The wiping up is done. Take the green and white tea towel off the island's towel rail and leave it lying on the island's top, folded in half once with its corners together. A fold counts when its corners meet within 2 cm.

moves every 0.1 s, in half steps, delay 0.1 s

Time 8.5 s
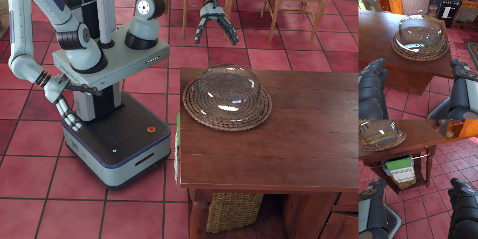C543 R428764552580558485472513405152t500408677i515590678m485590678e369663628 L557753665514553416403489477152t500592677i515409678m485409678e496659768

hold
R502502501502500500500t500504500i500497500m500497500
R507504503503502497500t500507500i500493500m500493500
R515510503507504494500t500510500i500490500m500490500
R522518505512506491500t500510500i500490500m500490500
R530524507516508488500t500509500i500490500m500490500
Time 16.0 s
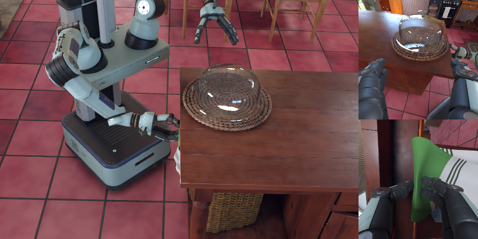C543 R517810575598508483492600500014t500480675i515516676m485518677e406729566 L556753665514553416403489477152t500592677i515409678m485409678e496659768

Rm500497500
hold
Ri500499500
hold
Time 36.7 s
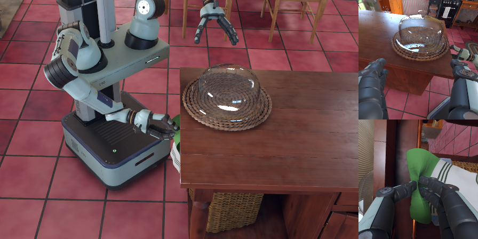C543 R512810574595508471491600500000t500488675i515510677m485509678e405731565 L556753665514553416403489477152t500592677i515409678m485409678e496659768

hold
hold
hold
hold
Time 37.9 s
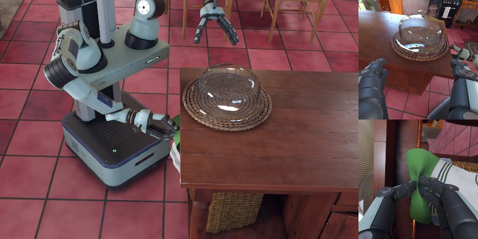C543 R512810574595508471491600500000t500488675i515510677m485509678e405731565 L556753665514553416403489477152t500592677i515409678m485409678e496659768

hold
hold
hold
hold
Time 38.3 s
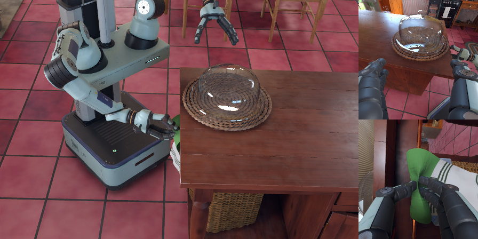C543 R512810574595508471491600500000t500488675i515510677m485509678e405731565 L556753665514553416403489477152t500592677i515409678m485409678e496659768

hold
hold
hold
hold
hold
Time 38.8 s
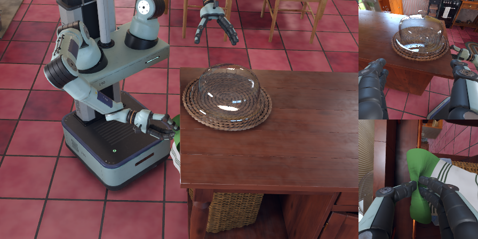C543 R512810574595508471491600500000t500488675i515510677m485509678e405731565 L556753665514553416403489477152t500592677i515409678m485409678e496659768

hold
R496498499
R491496498
R483496498
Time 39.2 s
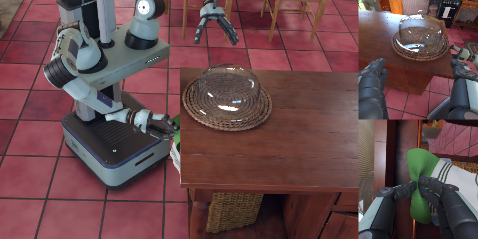C543 R511810574595508471491600500000t500488675i515510677m485509678e405731565 L557753665514553416403489477152t500592677i515409678m485409678e496659768

R477494499
R469490497
R461486493
R455484490
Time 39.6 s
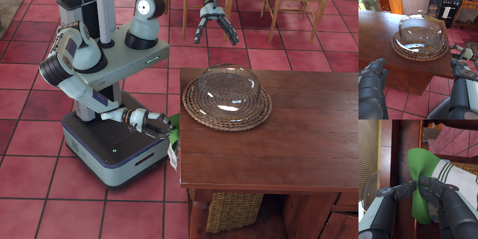C543 R506808573595508471491600500000t500488675i515510677m485509678e401728565 L557753665514553416403489477152t500592677i515409678m485409678e496659768

R450480489
R451476483499500504500
R455472475499500506500
R463468465500500510500
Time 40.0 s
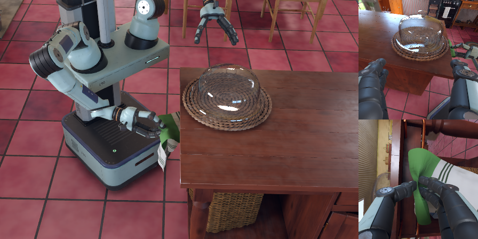C543 R496804570595510471489599500000t500488675i515510677m485509678e393721567 L556753665514553416403489477152t500592677i515409678m485409678e496659768

R469468462501500514500
R476468458500498516500
R479468456500498516500e484424545
R481468453500500518500e484428547
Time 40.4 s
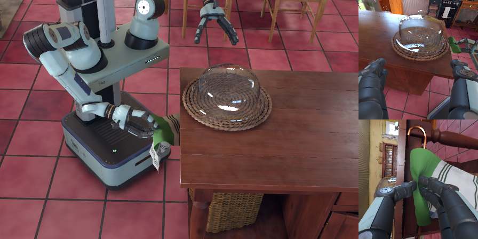C543 R490797562594519471480598500000t500488675i515510677m485509678e389705575 L557753665514553416403489477152t500592677i515409678m485409678e496659768

R481468453500502518500
R483466455498500519500
R485466454498500519500
R489462453501500520500
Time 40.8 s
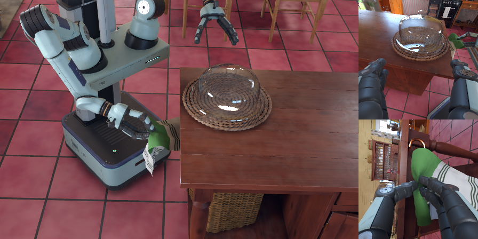C543 R486791553590531471467594500000t500488675i515510677m485509678e386691584 L557753665514553416403489477152t500592677i515409678m485409678e496659768

R496460456501500522500
R502458456499500523500
R509456461499500523500
R517454465501500522500
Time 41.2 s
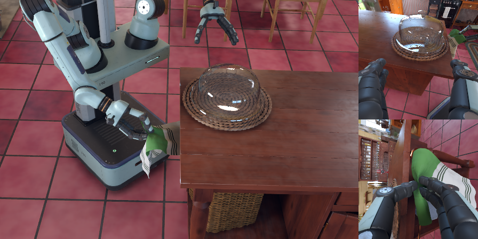C543 R485783543585545471453588500000t500488675i515510677m485509678e385681594 L556753665514553416403489477152t500592677i515409678m485409678e496659768

R524454470501502522500
R525460474500502518500
R522468480499500515500
R519472483499500513500
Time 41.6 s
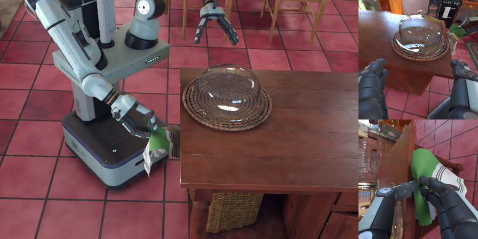C543 R489775537577557471441581500000t500488675i515510677m485509678e387675600 L557753665514553416403489477152t500592677i515409678m485409678e496659768

R515476484499500513500
R513480487500502510500
R506488492
hold
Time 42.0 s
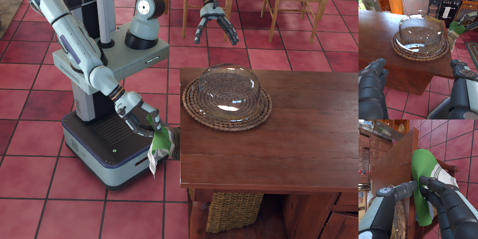C543 R492771534572563471435576500000t500488675i515510677m485509678e390673603 L557753665514553416403489477152t500592677i515409678m485409678e496659768

hold
hold
hold
hold
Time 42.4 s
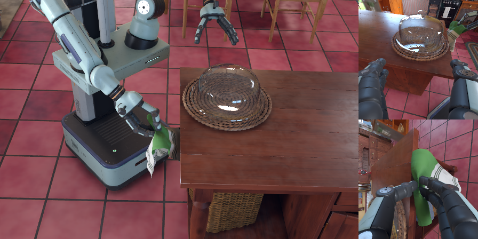C543 R492770534572563471435576500000t500488675i515510677m485509678e391672603 L557753665514553416403489477152t500592677i515409678m485409678e496659768

R500500500
hold
hold
hold
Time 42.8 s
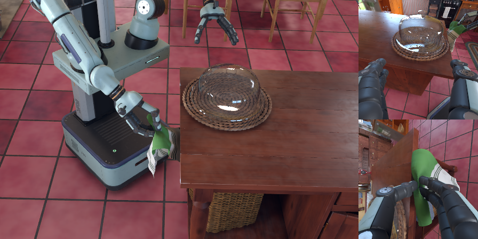C543 R492770534572563471435576500000t500488675i515510677m485509678e391672603 L556753665514553416403489477152t500592677i515409678m485409678e496659768

hold
hold
hold
hold
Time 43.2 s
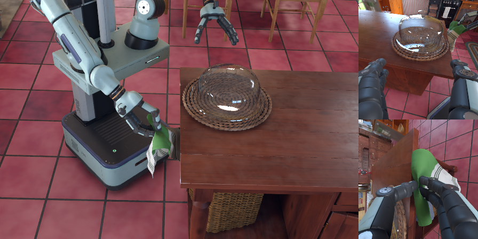C543 R492770534572563471435576500000t500488675i515510677m485509678e391672603 L556753665514553416403489477152t500592677i515409678m485409678e496659768

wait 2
R508500500
R520502499500500502500
R537504502499500504500
R550504503499500504500
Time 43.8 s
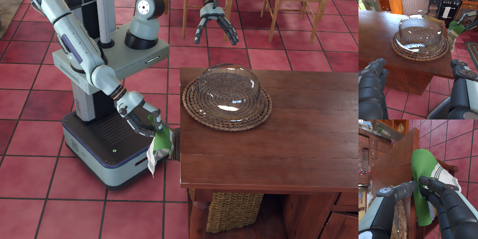C543 R494770534572563471434575500000t500488675i515510677m485509678e392673603 L556753665514553416403489477152t500592677i515409678m485409678e496659768

R556504501499500504500
R555504499499500504500
R555504499501500504500
R555504499501500504500
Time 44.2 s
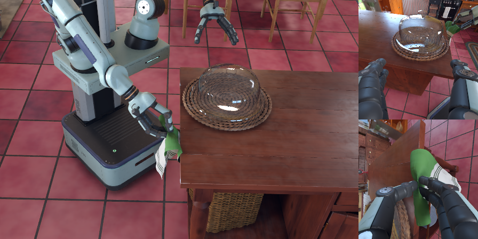C543 R505772534570565471432573500000t500488675i515510677m485509678e402674601 L556753665514553416403489477152t500592677i515409678m485409678e496659768

R557502497
R556504495
R555502491500500498500
R555500487499502494500
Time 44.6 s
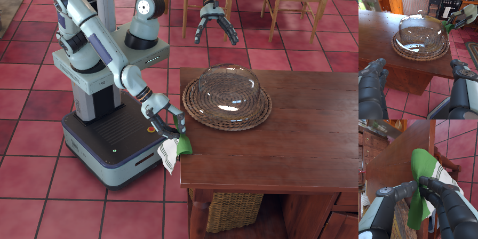C543 R516773534569567471431572500000t500488675i515510677m485509678e414676602 L556753665514553416403489477152t500592677i515409678m485409678e496659768

R551498480500502490500
R550498476500504490500
R546498469499504488500
R549496470499504488500
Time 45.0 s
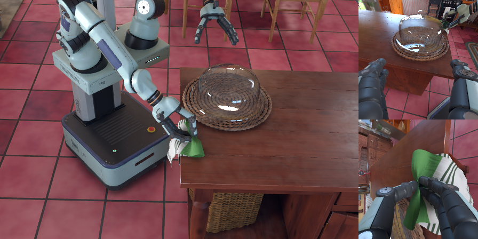C543 R527773530572563470434575501000t500488675i515510677m485509678e419681598 L556753665514553416403489477152t500592677i515409678m485409678e496659768

R544496467499506488500
R548494468499506486500
R549496472499506486500
R549496474499504488500
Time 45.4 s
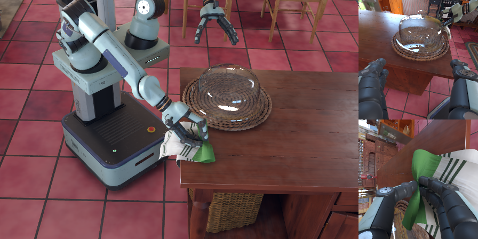C543 R537772524576557468441581503000t500488675i515510677m485509678e422688591 L557753665514553416403489477152t500592677i515409678m485409678e496659768

R553494480499504488500
R554494483497504486500 L500500502
R554496485497506486500
R554492483499506486500
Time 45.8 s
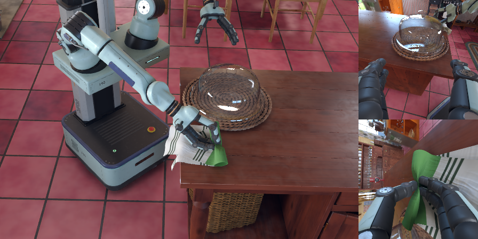C543 R548771520579550465448585504000t500488675i515510677m485509678e423699583 L557753665514553416403489477152t500592677i515409678m485409678e496659768

R557492489499504486500
R556494495499502488500
R554496494499504488500
R556494495497504486500
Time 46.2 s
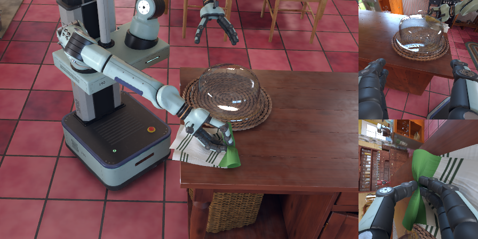C543 R559770517582543462456589505000t500488675i515510677m485509678e424712576 L556753665514553416403489477152t500592677i515409678m485409678e496659768

R556496495497504486500
R552494494499504488500
R540496497498502490500
R529498500499502494500
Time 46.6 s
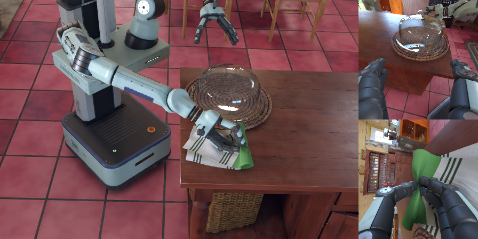C543 R571769516584535459463593505000t500488675i515510677m485509678e430724573 L556753665514553416403489477152t500592677i515409678m485409678e496659768

R514500499
R506498501500500498500
R500500500
hold
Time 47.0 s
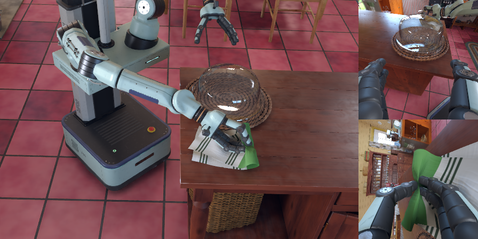C543 R575768516585533459466594505000t500488675i515510677m485509678e433728573 L557753665514553416403489477152t500592677i515409678m485409678e496659768

hold
hold
hold
R500498500
R500498502
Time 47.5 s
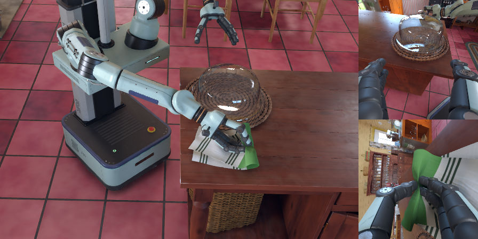C543 R575769516585533459466594505000t500488675i515510677m485509678e433729573 L556753665514553416403489477152t500592677i515409678m485409678e496659768

hold
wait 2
R500498500t500505498
R500496500t500497500i500505500m500504500
R500494500t500481501i500519501m500520501
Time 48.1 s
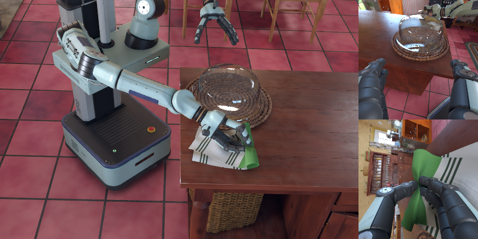C543 R575768516585533459466594505000t500488675i515510677m485509678e433728573 L556753665514553416403489477152t500592677i515409678m485409678e496659768

R500494500t500473501i500524501m500522500
R500494500t500474501i500525501m500527500
R500492500i500517500
R500492500
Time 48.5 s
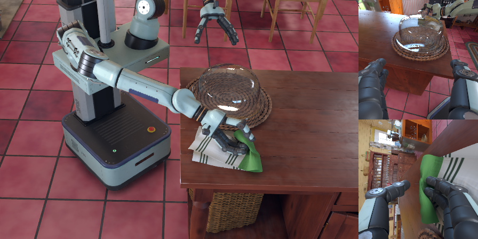C543 R575767516585533459466594505043t500465677i515531678m485529678e433727573 L556753665514553416403489477152t500592677i515409678m485409678e496659768

R500494500m500506500
R500496500i500501500m500504500
R498494500
R490488502m500503500
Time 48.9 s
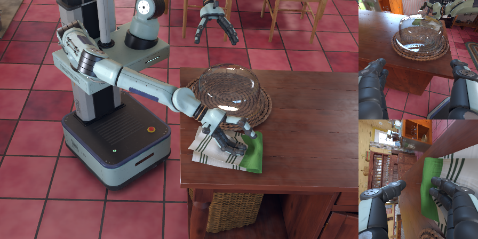C543 R575766516585533459466594505060t500458677i515541678m485540678e433726574 L556753665514553416403489477152t500592677i515409678m485409678e496659768

R479480507m500501500
R460470513500500502500m500499500
R441462518501500504500
R426466519502500508500
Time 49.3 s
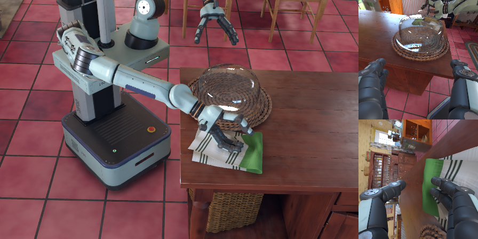C543 R570762517585533458466594505061t500458677i515541678m485542678e428722573 L557753665514553416403489477152t500592677i515409678m485409678e496659768

R420480517501500512500
R417492515502498516500
R415498514503498520500
R414500512503500520500
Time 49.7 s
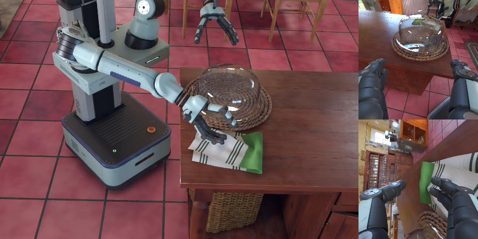C543 R554757521582539459459591505060t500458677i515541678m485541678e415708575 L556753665514553416403489477152t500592677i515409678m485409678e496659768

R416502511503500520500
R428504508504500518500
R440500506501500514500e480452538
R446504508501500512500e464480512
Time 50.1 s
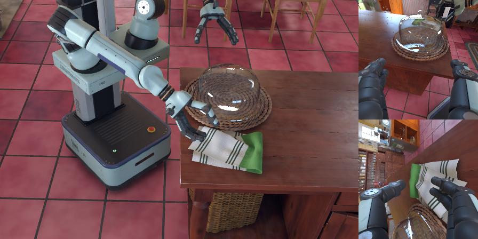C543 R538757523577550460448585507060t500458677i515541678m485541678e410690586 L556753665514553416403489477152t500592677i515409678m485409678e496659768

R441506510503500514500
R429502510502500518500
R421504514503500520500
R419504513503498520500
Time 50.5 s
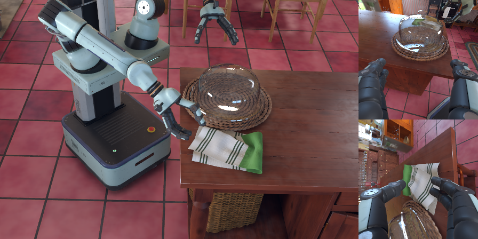C543 R525758525571558460440579508060t500458677i515541678m485541678e400686588 L556753665514553416403489477152t500592677i515409678m485409678e496659768

R428502508502498518500
R448502506503500512500
R472500504502500508500
R490502500
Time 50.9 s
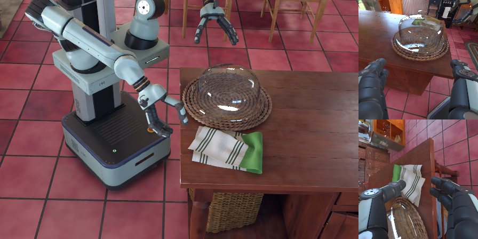C543 R510759527564566461431572508060t500458677i515541678m485541678e390683591 L556753665514553416403489477152t500592677i515409678m485409678e496659768

R498500499
hold
hold
R500500500
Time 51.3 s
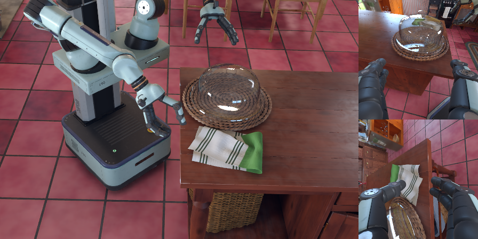C543 R509759527563567461430571508060t500458677i515541678m485541678e389683591 L556753665514553416403489477152t500592677i515409678m485409678e496659768

hold
hold
R500500498
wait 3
R504508499503498503500
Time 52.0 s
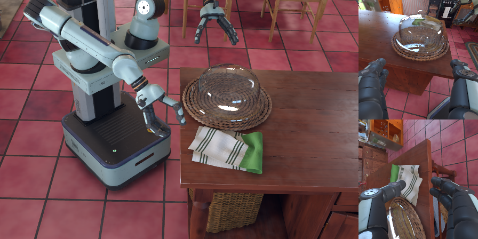C543 R508759527563567461430571508060t500458677i515541678m485541678e389683591 L556753665514553416403489477152t500592677i515409678m485409678e496659768

R511518495506496507500
R520534489509492512500
R528544487510488518500
R532552486513486522500
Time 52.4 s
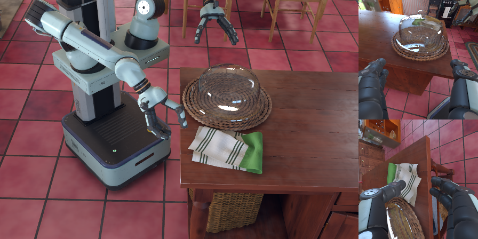C543 R511763526561572466426567509060t500458677i515541678m485541678e391688586 L556753665514553416403489477152t500592677i515409678m485409678e496659768

R532552486515486521500
R528550487513488520500
R522544491510490516500
R513536495506494509500
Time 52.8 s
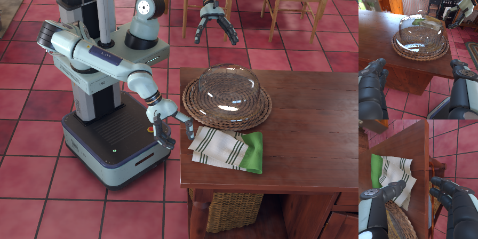C543 R517774523552583479416554507060t500458677i515541678m485541678e402702576 L556753665514553416403489477152t500592677i515409678m485409678e496659768

R506526499503498503500
R500522500
R502518500
R500514500
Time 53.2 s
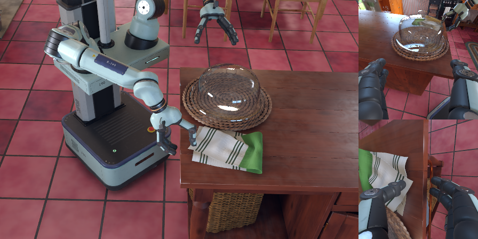C543 R518780523549586483414550506060t500458677i515541678m485541678e406707574 L556753665514553416403489477152t500592677i515409678m485409678e496659768

R500510500
R496504499
R490504500500500498500
R482504500501500494500
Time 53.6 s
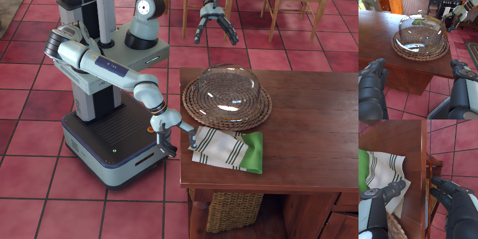C543 R518782523549586483414550506061t500457677i515541678m485541678e406708574 L556753665514553416403489477152t500592677i515409678m485409678e496659768

R475504500500500492500
R471504499502500491500
R471504500502500489500t500502500
R471504500502498489500
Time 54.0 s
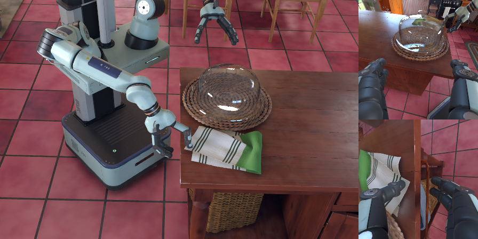C543 R514783523553583483416555506061t500457677i515541678m485541678e399708573 L556753665514553416403489477152t500592677i515409678m485409678e496659768

R471502500502498491500
R475498500502500491500
R481494498t500502500
R489492498501500496500t500501500
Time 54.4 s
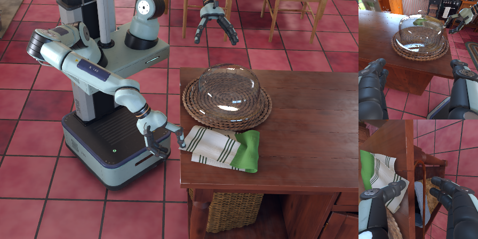C543 R508783523559579484421560507060t500458677i515541678m485541678e390708573 L556753665514553416403489477152t500592677i515409678m485409678e496659768

R498490500t500502500i500498500m500498500
R500496500501500496500t500505500i500494500m500495500
R504496499500500492500t500508500i500491500m500492500
R508500500500500484500t500510500i500489500m500490500
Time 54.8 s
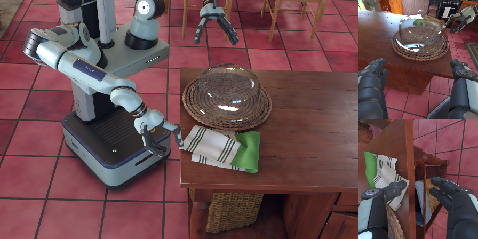C543 R507782523561578484422563507056t500460677i515539678m485539678e387708573 L556753665514553416403489477152t500592677i515409678m485409678e496659768

R512498499501500477500t500511500i500489500m500488500
R510498498502500475500t500502500i500499500m500499500
R512498499502500473500t500505499i500496499m500497500
R512498499502500473500t500502500i500498500
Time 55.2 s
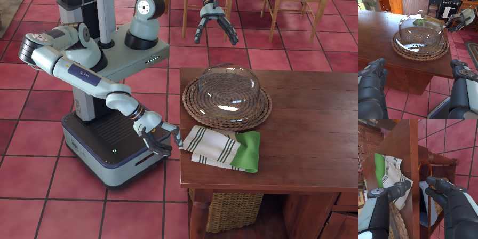C543 R509781523571569485432573508034t500471677i515528678m485528678e382713571 L556753665514553416403489477152t500592677i515409678m485409678e496659768

R512498499502500475500t500505500i500495500m500495500
R508498498501500479500i500496500m500495500
R506498499501502485500t500501500i500499500m500499500
Rt500504499i500497499m500497499
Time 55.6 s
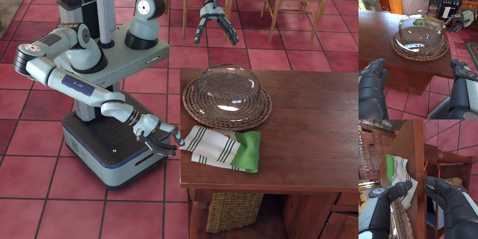C543 R512780522582556485445583509028t500475677i515525678m485526678e376723569 L556753665514553416403489477152t500592677i515409678m485409678e496659768

Rt500501500i500499500m500498500
hold
Rt500499500
Rt500499500
R500500500
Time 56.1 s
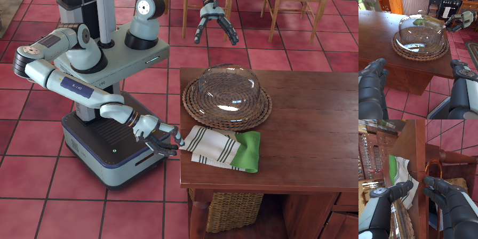C543 R512780522583553485448585509025t500476676i515523678m485523678e375724568 L556753665514553416403489477152t500592677i515409678m485409678e496659768

Rt500498500i500502500m500502500
R500500500499498504500t500494500i500505500m500505500
R500498502499498513500t500492500i500507500m500507500
R502496501497500523500t500494500m500506500
R502494500495500532500
R502494500494500536500
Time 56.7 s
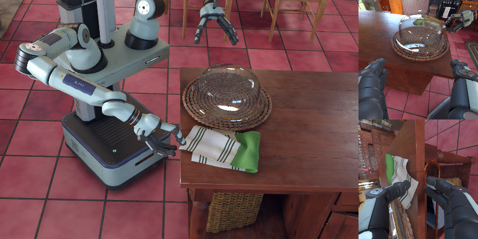C543 R512780522579560485441580508038t500469677i515529678m485529678e379719569 L556753665514553416403489477152t500592677i515409678m485409678e496659768

R500496500494502536500
R500504500496502528500
R500512500498500517500
R500514498498500509500
